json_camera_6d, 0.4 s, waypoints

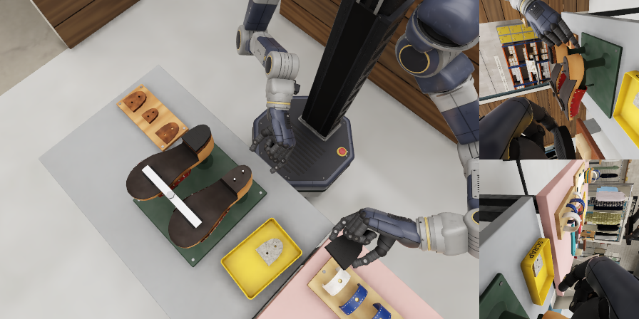R 65 -4 855, -57 69 45, 64 71 -28, 43, tips 15 7 124, 15 87 126, 6 43 74, -10 40 66, -21 40 59. L 214 179 654, -65 67 35, 61 74 -29, 33, tips 15 -13 124, 16 -78 125, 7 -45 62, -10 -43 56, -22 -42 51. Base. Camera 949, -2 -34 -94
{"right": {"position": [0.065, -0.004, 0.855], "rotation": [0.514, -0.125, 0.849, 0.642, 0.712, -0.284], "gripper": 0.043, "thumb": [0.015, 0.007, 0.124], "index": [0.015, 0.087, 0.126], "middle": [0.006, 0.043, 0.074], "ring": [-0.010, 0.040, 0.066], "little": [-0.021, 0.040, 0.059]}, "left": {"position": [0.214, 0.179, 0.654], "rotation": [0.448, -0.024, 0.894, 0.611, 0.738, -0.286], "gripper": 0.033, "thumb": [0.015, -0.013, 0.124], "index": [0.016, -0.078, 0.125], "middle": [0.007, -0.045, 0.062], "ring": [-0.010, -0.043, 0.056], "little": [-0.022, -0.042, 0.051]}, "base": [0.000, 0.000, 0.000]}

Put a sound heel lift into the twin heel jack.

{"right": {"position": [-0.040, -0.103, 0.895], "rotation": [0.503, -0.133, 0.854, 0.659, 0.699, -0.279], "gripper": 0.044, "thumb": [0.015, 0.007, 0.124], "index": [0.015, 0.087, 0.126], "middle": [0.006, 0.043, 0.074], "ring": [-0.010, 0.040, 0.066], "little": [-0.021, 0.040, 0.059]}, "left": {"position": [0.214, 0.179, 0.654], "rotation": [0.448, -0.025, 0.894, 0.612, 0.737, -0.286], "gripper": 0.018, "thumb": [0.017, -0.040, 0.119], "index": [0.017, -0.051, 0.119], "middle": [0.007, -0.045, 0.062], "ring": [-0.010, -0.044, 0.055], "little": [-0.021, -0.041, 0.052]}, "base": [0.000, 0.000, 0.000]}
